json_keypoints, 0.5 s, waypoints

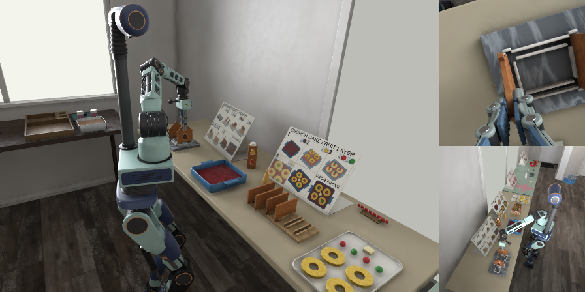R 252 579 149, 1 -1 -100, -27 96 -1, 7. Base. Camera -17 -1134 731, 27 88 -38, 96 -27 3
{"arm": {"points": [250.6, 579.7, 269.0, 255.4, 566.1, 149.1, 248.1, 592.0, 148.9]}, "base": [0.0, 0.0, 0.000]}

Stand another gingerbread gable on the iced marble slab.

{"arm": {"points": [250.3, 583.3, 262.4, 253.3, 572.5, 142.5, 247.7, 591.9, 142.3]}}
